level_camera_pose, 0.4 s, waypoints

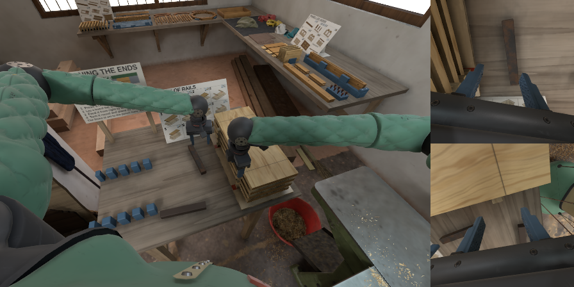R 85 594 387, 2 100 3, 27 2 -96, 62. L -71 638 560, 0 100 0, -100 0 -7, 62. Base. Head 16 49. Camera 1580, 0 76 65, 100 0 0
R521648347502600503527502404062 L482660390500600500400500493062 B500500500 E500500

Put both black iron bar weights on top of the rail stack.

R490657331501600502524502403062 L474665392500600500410500457062 E499499
